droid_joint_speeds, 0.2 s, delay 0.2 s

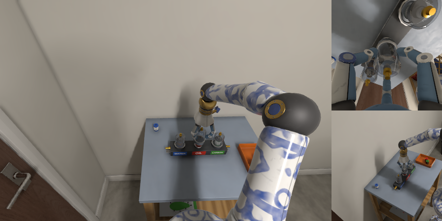R joints 36 39 45 94 -30 61 -167, 546 -43 136, -1 0 -100, -100 -8 1, 44, tips 0 -29 146, 26 16 146, -26 15 146. Torso joints 576. Base. Camera 24 148 749, 76 -2 -65, -3 -100 0

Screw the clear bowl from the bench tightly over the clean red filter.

[-0.02, 0.03, -0.01, -0.02, -0.02, 0.00, -0.03, 0.80, 0.000, 0.000, 0.000, 0.000, 0.000, 0.000, 0.000, 0.000, 0.000, 0.000, 0.000, 0.000, 0.00]
